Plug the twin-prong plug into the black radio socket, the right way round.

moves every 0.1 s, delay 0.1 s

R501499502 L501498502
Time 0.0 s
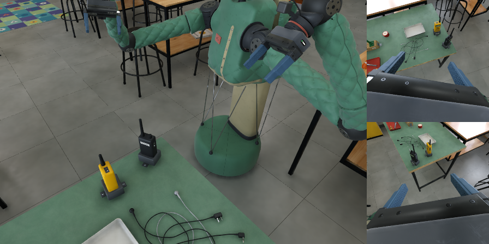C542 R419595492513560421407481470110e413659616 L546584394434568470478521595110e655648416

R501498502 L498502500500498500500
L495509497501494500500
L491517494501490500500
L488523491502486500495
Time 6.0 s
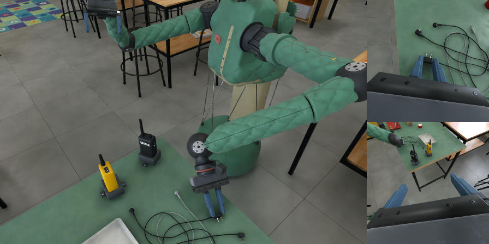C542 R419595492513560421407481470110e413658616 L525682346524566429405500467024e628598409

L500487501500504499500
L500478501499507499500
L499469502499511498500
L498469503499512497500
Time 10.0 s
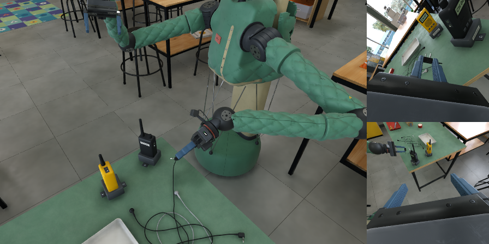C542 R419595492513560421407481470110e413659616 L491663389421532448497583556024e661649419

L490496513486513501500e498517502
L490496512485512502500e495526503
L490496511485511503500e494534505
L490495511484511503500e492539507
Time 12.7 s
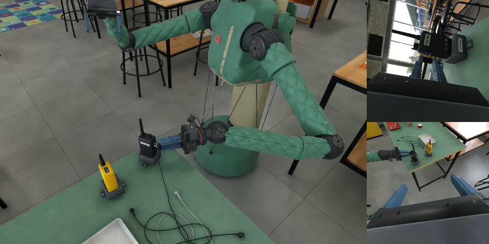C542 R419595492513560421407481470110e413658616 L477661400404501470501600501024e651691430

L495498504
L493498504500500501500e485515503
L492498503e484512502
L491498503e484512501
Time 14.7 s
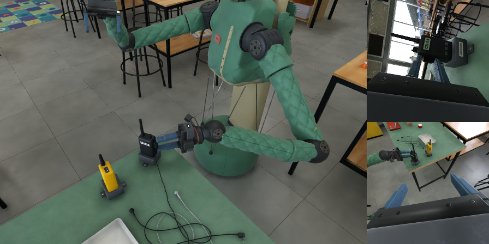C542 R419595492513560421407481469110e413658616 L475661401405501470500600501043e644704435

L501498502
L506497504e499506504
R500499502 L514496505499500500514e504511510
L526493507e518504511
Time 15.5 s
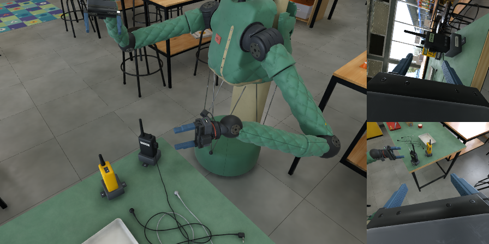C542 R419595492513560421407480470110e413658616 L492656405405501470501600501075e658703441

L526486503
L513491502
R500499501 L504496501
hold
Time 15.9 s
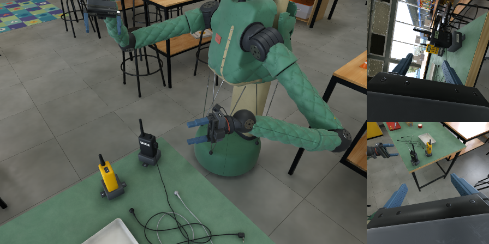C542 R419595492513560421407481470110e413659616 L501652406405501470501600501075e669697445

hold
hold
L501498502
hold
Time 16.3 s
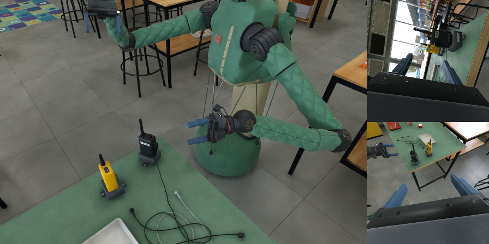C542 R419595492513560421407481469110e413658616 L502652406405501470501600501075e669698445

hold
R501499501
hold
hold
hold
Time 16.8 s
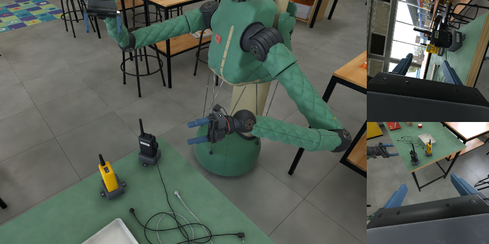C542 R419595492513560421407481470110e413659616 L502652406405501470501600501075e669698445

hold
hold
hold
hold
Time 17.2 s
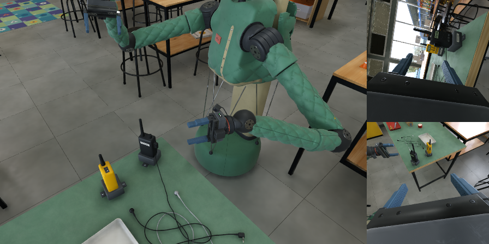C542 R419595492513560421407481470110e413659616 L502652406405501470501600501075e669698445

hold
hold
hold
hold
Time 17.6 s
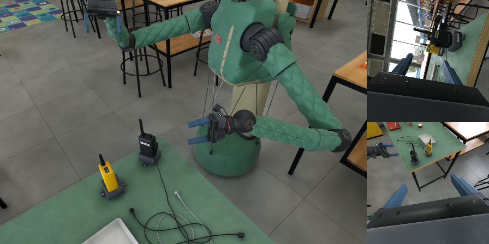C542 R419595492513560421407481470110e413659616 L502652406405501470501600501075e669698445

done
